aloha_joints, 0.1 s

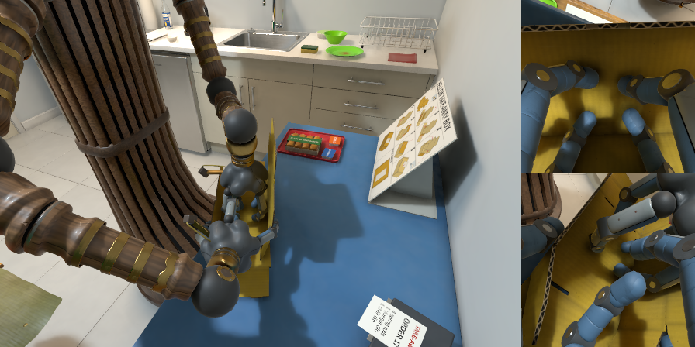R joints 66 64 -116 71 136 -80 -33, 530 -288 837, -32 84 -43, 93 38 5, 151, tips 0 -75 182, 45 0 179, 0 96 179, 29 0 135. L joints -25 24 -28 85 12 -107 31, 512 -197 802, -1 0 -100, -92 39 1, 43, tips 0 29 180, 34 7 179, 0 -34 179, -33 4 179. Torso joints 423. Base. Camera 802 -721 1408, -33 71 -62, 92 39 -3
[-0.441, 0.424, -0.487, 1.484, 0.210, -1.863, 0.548, 0.22, 0.000, 0.029, 0.180, 0.034, 0.007, 0.179, 0.000, -0.034, 0.179, -0.033, 0.004, 0.179, 1.151, 1.119, -2.030, 1.243, 2.378, -1.394, -0.578, 0.78, 0.000, -0.075, 0.182, 0.045, 0.000, 0.179, 0.000, 0.096, 0.179, 0.029, 0.000, 0.135, 0.423, 0.000, 0.000, 0.000]

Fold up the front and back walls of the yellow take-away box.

[-0.442, 0.418, -0.491, 1.476, 0.199, -1.841, 0.553, 0.21, 0.000, 0.030, 0.178, 0.029, -0.001, 0.178, 0.001, -0.028, 0.178, -0.029, 0.000, 0.179, 1.151, 1.121, -2.030, 1.240, 2.380, -1.392, -0.589, 0.70, 0.000, -0.071, 0.182, 0.046, 0.000, 0.179, 0.003, 0.091, 0.180, 0.029, 0.000, 0.136, 0.423, 0.000, 0.000, 0.000]
